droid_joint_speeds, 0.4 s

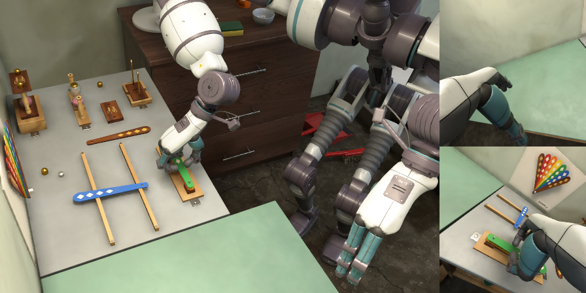R joints -21 132 45 126 60 -73 111, 680 -243 32, -4 -1 -100, 87 -49 -3, 5, tips 24 40 133, 26 76 135, 9 55 82. L joints 110 52 -47 109 62 -97 43, 772 273 250, 0 0 -100, -100 0 0, 119, tips 22 14 152, 30 -130 154, 6 -130 154. Torso joints 289. Base. Camera 1324 327 920, -60 -41 -68, -60 80 5

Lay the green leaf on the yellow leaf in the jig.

[-0.01, 0.00, 0.00, 0.00, -0.01, 0.00, 0.01, 1.00, 0.000, 0.000, 0.000, 0.000, 0.000, 0.000, 0.000, 0.000, 0.000, 0.00, 0.00, 0.00, 0.00, 0.00, 0.00, 0.00, 0.00, 0.000, 0.000, 0.000, 0.000, 0.000, 0.000, 0.000, 0.000, 0.000, 0.000, 0.000, 0.000, 0.000]
